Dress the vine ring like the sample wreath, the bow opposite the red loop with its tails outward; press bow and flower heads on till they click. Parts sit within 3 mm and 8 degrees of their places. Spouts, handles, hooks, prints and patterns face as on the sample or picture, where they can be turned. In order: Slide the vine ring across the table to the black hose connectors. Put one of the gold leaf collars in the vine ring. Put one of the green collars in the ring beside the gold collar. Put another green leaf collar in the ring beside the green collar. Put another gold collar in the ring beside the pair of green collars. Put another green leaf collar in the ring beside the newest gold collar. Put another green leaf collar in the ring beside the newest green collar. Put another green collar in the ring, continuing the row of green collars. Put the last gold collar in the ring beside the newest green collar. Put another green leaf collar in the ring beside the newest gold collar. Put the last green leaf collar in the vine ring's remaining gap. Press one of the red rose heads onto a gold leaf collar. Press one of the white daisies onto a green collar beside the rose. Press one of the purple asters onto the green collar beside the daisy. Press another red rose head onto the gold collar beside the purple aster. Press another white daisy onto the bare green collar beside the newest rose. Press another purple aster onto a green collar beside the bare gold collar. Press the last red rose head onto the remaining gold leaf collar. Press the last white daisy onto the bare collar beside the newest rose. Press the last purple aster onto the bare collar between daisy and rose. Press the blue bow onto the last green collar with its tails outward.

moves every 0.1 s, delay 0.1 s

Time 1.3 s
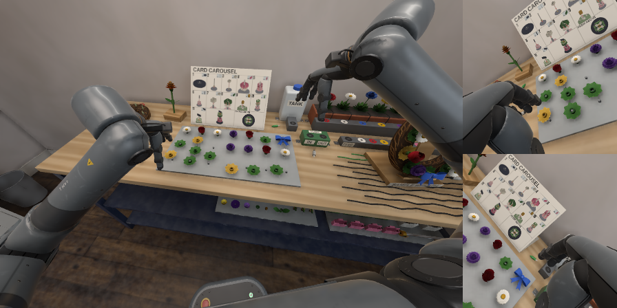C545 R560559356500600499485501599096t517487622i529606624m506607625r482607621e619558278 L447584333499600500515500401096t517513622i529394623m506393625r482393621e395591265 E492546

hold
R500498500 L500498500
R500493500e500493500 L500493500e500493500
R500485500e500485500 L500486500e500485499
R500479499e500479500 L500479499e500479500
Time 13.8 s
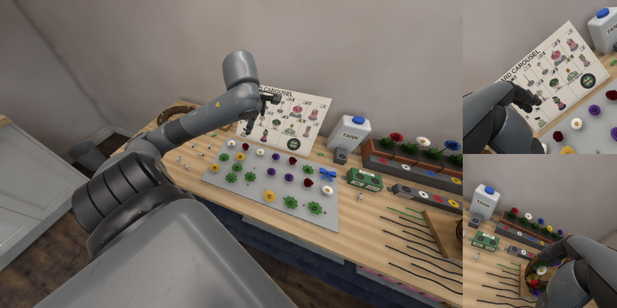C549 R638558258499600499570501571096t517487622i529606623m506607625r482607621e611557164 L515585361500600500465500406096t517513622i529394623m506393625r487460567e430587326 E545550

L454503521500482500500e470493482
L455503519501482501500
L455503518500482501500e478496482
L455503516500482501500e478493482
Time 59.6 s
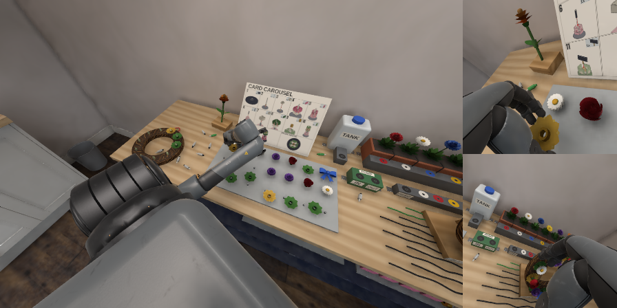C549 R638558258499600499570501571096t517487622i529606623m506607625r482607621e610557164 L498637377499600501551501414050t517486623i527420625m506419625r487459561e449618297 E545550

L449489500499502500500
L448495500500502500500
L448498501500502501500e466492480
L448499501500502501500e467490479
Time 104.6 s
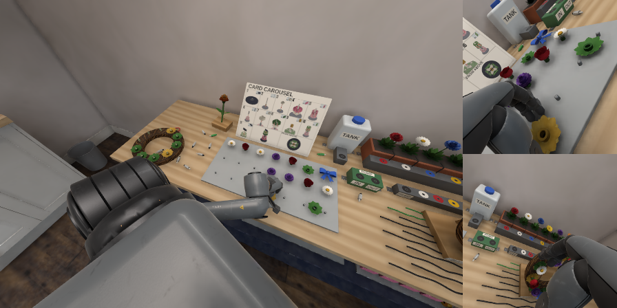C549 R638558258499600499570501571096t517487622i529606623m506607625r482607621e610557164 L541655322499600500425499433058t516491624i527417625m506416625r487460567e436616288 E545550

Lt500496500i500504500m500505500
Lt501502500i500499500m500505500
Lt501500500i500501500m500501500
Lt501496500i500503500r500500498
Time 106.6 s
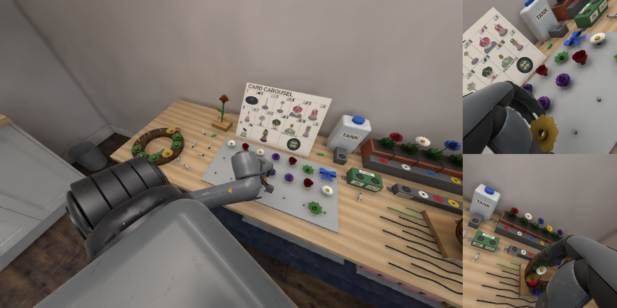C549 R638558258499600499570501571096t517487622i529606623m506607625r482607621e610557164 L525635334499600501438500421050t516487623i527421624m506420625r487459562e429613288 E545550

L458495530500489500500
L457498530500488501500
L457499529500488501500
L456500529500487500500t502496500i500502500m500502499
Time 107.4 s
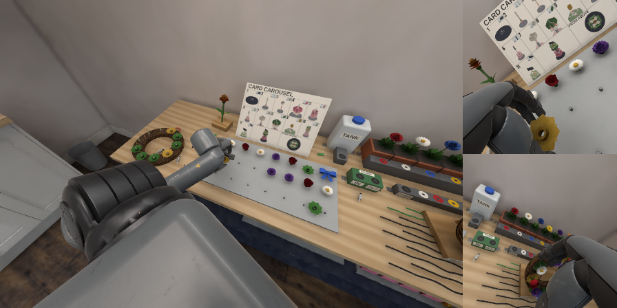C549 R638558258499600499570501571096t517487622i529606623m506607625r482607621e611557164 L489634358499600500469500405050t517487623i527420624m506421624r487459562e417606277 E545550

L454500526501486500500
L454500524500486501500t499496500m500501500
L454500523500486501500
L453500523501485500500
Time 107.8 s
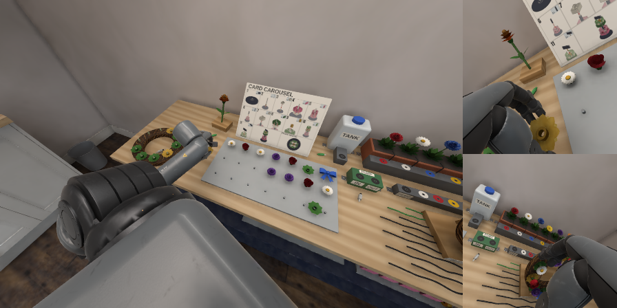C549 R638558258499600499570501571096t517487622i529606623m506607625r482607621e611557164 L469633368499600500490500401050t517487623i527420624m506421624r487459562e414605273 E545550

L452500522501485500500e497497500
L452500521500486501500
L451500521500486501500
L452500520500486500500
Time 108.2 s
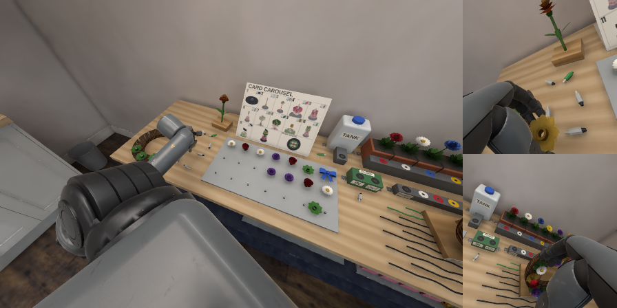C549 R638558258499600499570501571096t517487622i529606623m506607625r482607621e611557164 L445633379499600500514500401050t516487623i527421624m506421624r487459562e413603274 E545550

L452500519500486500500
L452500518500486501500
L451499517501487501500
L450499516501487501500e496494510
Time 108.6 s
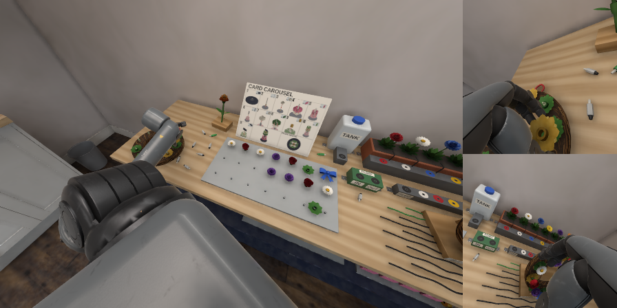C549 R638558258499600499570501571096t517487622i529606623m506607625r482607621e610557164 L423633387499600500534500406050t516487623i527421624m506421624r487459562e413603277 E545550

L449500516500487501500
L450500515500488500500
L450500514501489500500
L449500514501489501500
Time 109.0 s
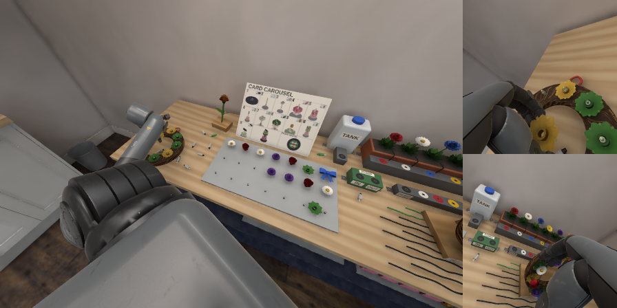C549 R638558258499600499570501571096t517487622i529606623m506607625r482607621e611557164 L404633392499600499549500413050t516487623i527421624m506421624r487459562e412601282 E545550

L449501513500489501500
L450502512500490501500
L451503511500491501500e495488517
L457504509500493501500
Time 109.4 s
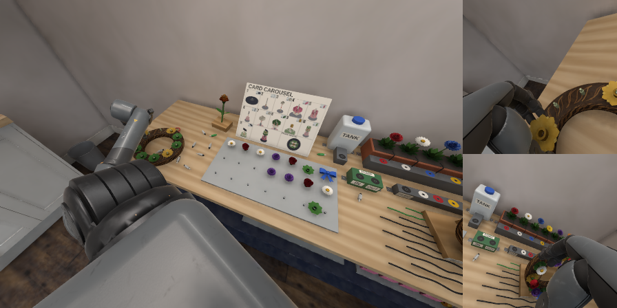C549 R638558258499600499570501571096t517487622i529606623m506607625r482607621e610557164 L382634398499600499562500422050t516487623i527421624m506421624r487459562e411598289 E545550

L464505507501495500500
L476507504501496501500
L487508502
L495505501500499501500
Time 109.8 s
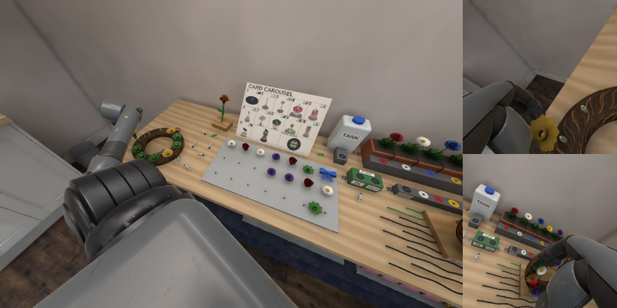C549 R638558258499600499570501571096t517487622i529606623m506607625r482607621e611557164 L368637400498600499568500427050t516487623i527421624m506421624r487459562e410594296 E545550

hold
hold
hold
hold
L503504502500499500500
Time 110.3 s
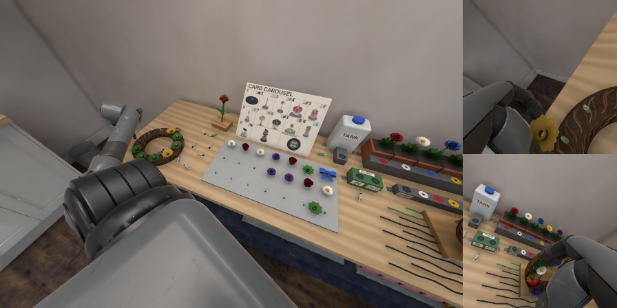C549 R638558258499600499570501571096t517487622i529606623m506607625r482607621e611557164 L367637400498600499568501427050t516487623i527421624m506421624r487459562e410594296 E545550

L506510504500498499500
L507517505500498499500
L506521504500498499500
L504519502
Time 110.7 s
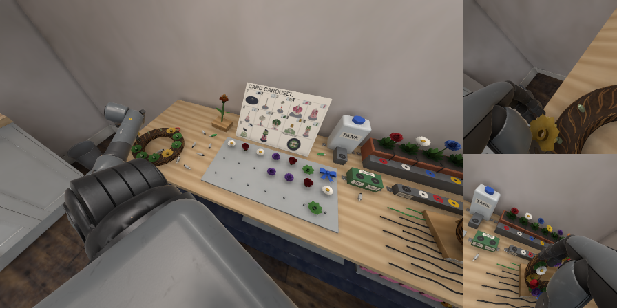C549 R638558258499600499570501571096t517487622i529606623m506607625r482607621e611557164 L369641402499600499570500428050t516487623i527421624m506421624r487459562e412595298 E545550

L501515501500499500500
L500512500
L500510499t501497500
L500506500t500501500i500499500m500499500
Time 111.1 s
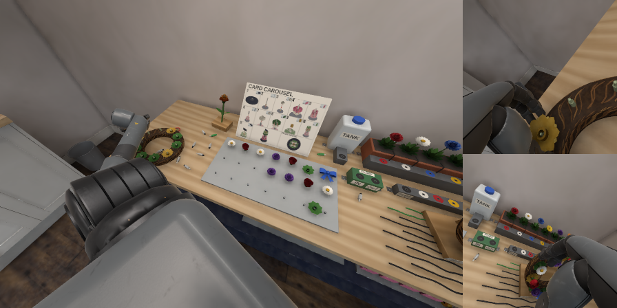C549 R638558258499600499570501571096t517487622i529606623m506607625r482607621e611557164 L370648402499600499571500430048t516486623i526421624m506421624r487459562e414597299 E545550

Lt500505500i500495500m500496500r500501502
Lt500507500i501494500m500494500r500501504
Lr500501504
Lr500500503
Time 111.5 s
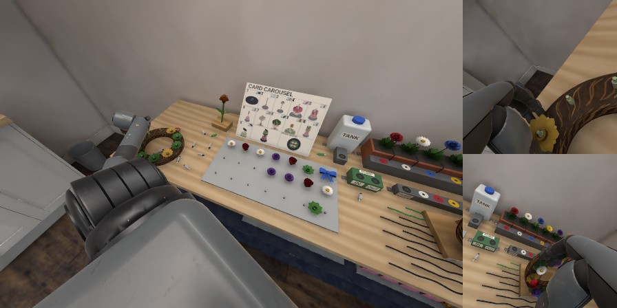C549 R638558258499600499570501571096t517487622i529606623m506607625r482607621e611557164 L370650402499600499571500430056t516490623i527417624m506417624r487460564e415597299 E545550

hold
hold
hold
L500493499
L502486499500501500500
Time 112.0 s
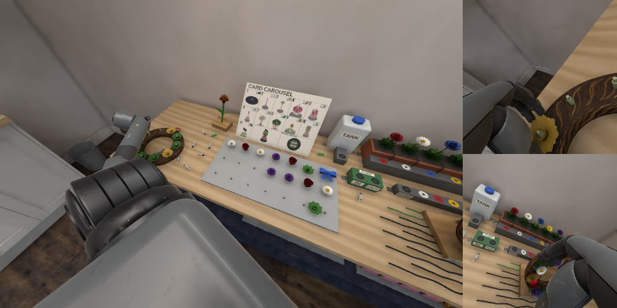C549 R638558258499600499570501571096t517487622i529606623m506607625r482607621e611557164 L370650402499600499571500430059t516491623i527416624m506415624r487460566e415597299 E545550

L511480498500503500500
L523478495500504500500
L537480492500506500500
L547486489499508500500e498507480
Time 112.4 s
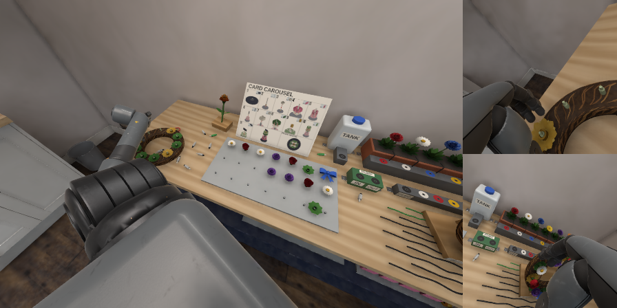C549 R638558258499600499570501571096t517487622i529606623m506607625r482607621e611557164 L380640400499600499567500425059t516491623i527416624m506415624r487460566e413598293 E545550

L552492489499509500500e500507481
L553496489500509499500t501502500i500497500m500498500
L554499489500510499500
L554500489499511500500t500501500
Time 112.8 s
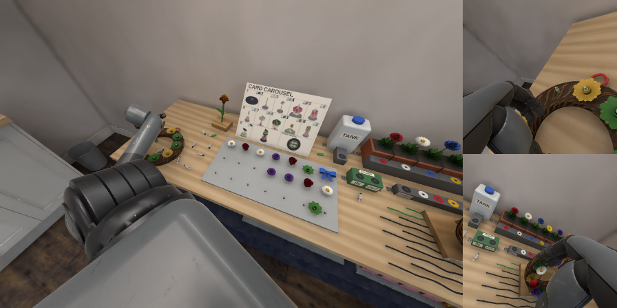C549 R638558258499600499570501571096t517487622i529606623m506607625r482607621e611557164 L402638396499600500556500417062t517493624i527414624m506414624r487460566e414602286 E545550

L555500489499511500500
L553500488500511499500
L554501488500512499500e503504493
L553500489499512500500e502503497
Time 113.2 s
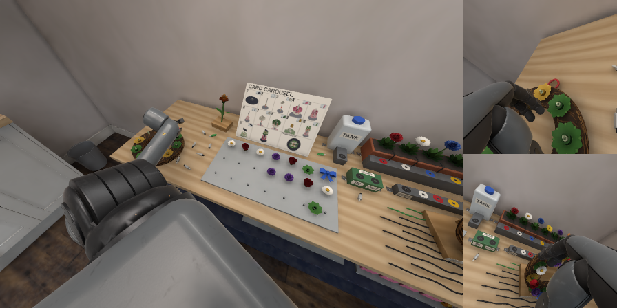C549 R638558258499600499570501571096t517487622i529606623m506607625r482607621e610557164 L423638391499600500543500410063t517493623i527413624m506414624r487460566e416605282 E545550

L552500489499512500500e504504499
L553500489500512499500e506505500
L554500489500513499500e506504502
L554500489500513499500e506504505
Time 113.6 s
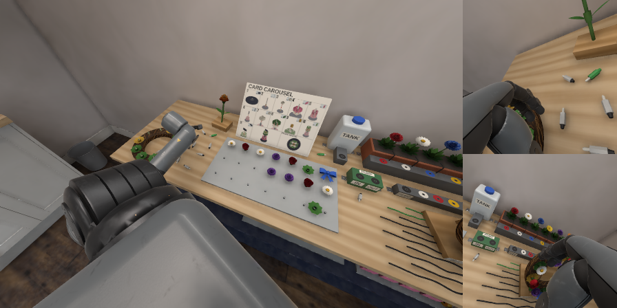C549 R638558258499600499570501571096t517487622i529606623m506607625r482607621e611557164 L450638386499600499523500403063t517493623i527413624m506414624r487460566e418607282 E545550

L553500489500513500500
L553500489500513500500
L553500489500513500500
L554500489500514499500
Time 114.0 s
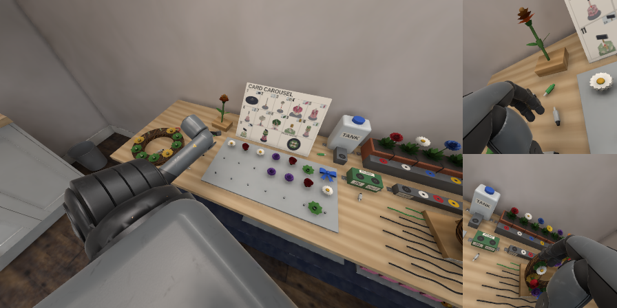C549 R638558258499600499570501571096t517487622i529606623m506607625r482607621e611557164 L470638382498600500506500400063t517493623i527413624m506414624r487460566e421609284 E545550

L554500489500514499500
L554500488500513500500
L553500488500513500500e515503519
L553500489499513499500
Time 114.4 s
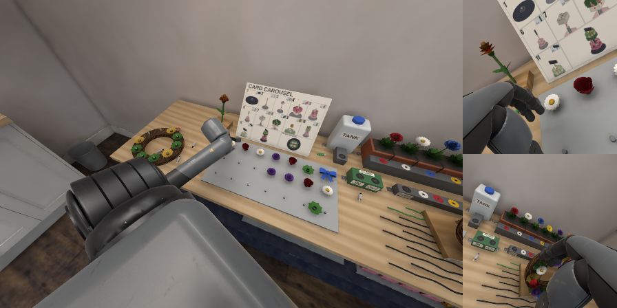C549 R638558258499600499570501571096t517487622i529606623m506607625r482607621e610557164 L496639376498600500484500401063t517493623i527413624m506414624r487460566e429611293 E545550

L553500489499513499500
L553500489500513500500
L554499489500513500500
L554499489500513499500
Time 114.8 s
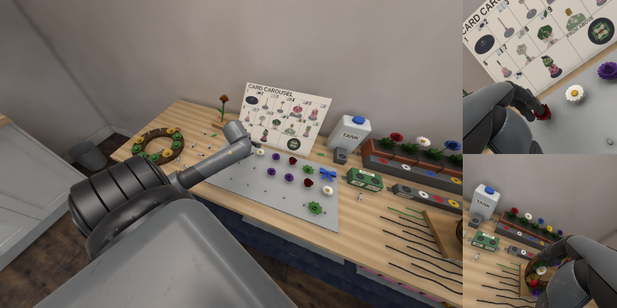C549 R638558258499600499570501571096t517487622i529606623m506607625r482607621e611557164 L517639372498600500467499406063t517493623i527413624m506414624r487460566e436613299 E545550

L553500488500513499500
L552500488500512499500
L553500489500512499500
L554500489500511499500
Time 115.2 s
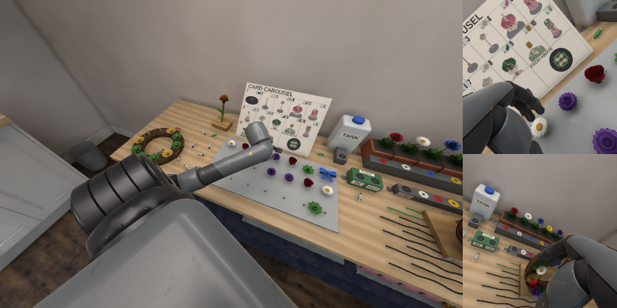C549 R638558258499600499570501571096t517487622i529606623m506607625r482607621e611557164 L543639367498600500448499415063t517493623i527413624m506414624r487460566e453614308 E545550

L553499488500511500500
L553499488500511500500
L553501489500510499500
L553503489500509499500
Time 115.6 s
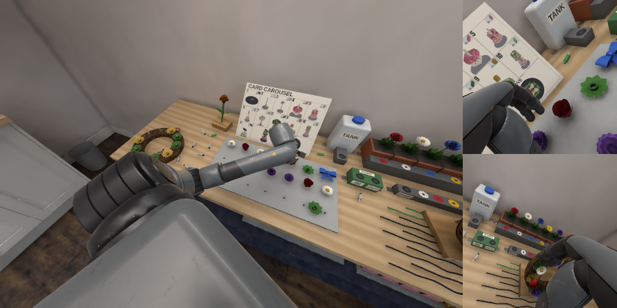C549 R638558258499600499570501571096t517487622i529606623m506607625r482607621e610557164 L563639363498600500436499423063t517493623i527413624m506414624r487460566e465612313 E545550

L553505488500509499500
L551509489501509499500e536489505
L542514491501507499500
L532518493500505499500
